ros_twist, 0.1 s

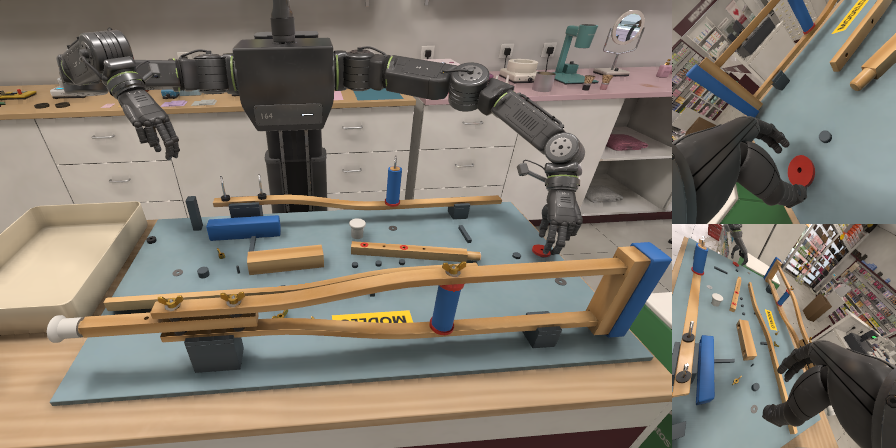R 475 -234 263, 0 0 -100, 71 71 0, 42, tips 13 12 105, 20 66 105, 6 67 105, -8 34 55, -18 33 50. L 566 578 50, 0 0 -100, -97 26 0, 51, tips 12 -8 104, 20 -71 105, 5 -72 105, -8 -34 55, -18 -33 50. Base. Camera 1205 67 551, -83 5 -55, 7 100 -1

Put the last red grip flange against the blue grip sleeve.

right_twist: {linear: {x: 0.000, y: 0.000, z: 0.000}, angular: {x: 0.00, y: 0.00, z: 0.00}}
right_gripper: {position: 0.042}
right_thumb: {thumb_x: 0.000, thumb_y: 0.000, thumb_z: 0.000}
right_index: {index_x: 0.000, index_y: 0.000, index_z: 0.000}
right_middle: {middle_x: 0.000, middle_y: 0.000, middle_z: 0.000}
right_ring: {ring_x: 0.000, ring_y: 0.000, ring_z: 0.000}
right_little: {little_x: 0.000, little_y: 0.000, little_z: 0.000}
left_twist: {linear: {x: -0.014, y: 0.004, z: -0.040}, angular: {x: 0.00, y: 0.00, z: 0.00}}
left_gripper: {position: 0.051}
left_thumb: {thumb_x: 0.000, thumb_y: 0.000, thumb_z: 0.000}
left_index: {index_x: 0.000, index_y: 0.000, index_z: 0.000}
left_middle: {middle_x: 0.000, middle_y: 0.000, middle_z: 0.000}
left_ring: {ring_x: 0.000, ring_y: 0.000, ring_z: 0.000}
left_little: {little_x: 0.000, little_y: 0.000, little_z: 0.000}
cmd_vel: {linear: {x: 0.000, y: 0.000}, angular: {z: 0.00}}
